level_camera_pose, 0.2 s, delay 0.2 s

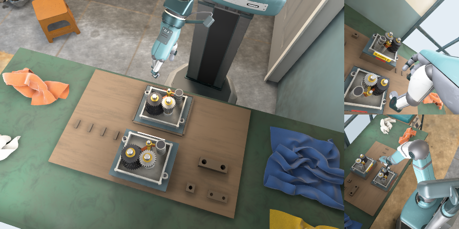R -7 584 419, -1 100 -1, -58 -1 -81, 40, tips 15 10 115, 16 85 117, 7 44 74. Base. Camera 858, 3 92 40, 100 -3 0
R498646355499600499442499419040t500500500i500500500m500500500 B500500500

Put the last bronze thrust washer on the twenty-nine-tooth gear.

R498648355500600500442500419040t499500500m500501499
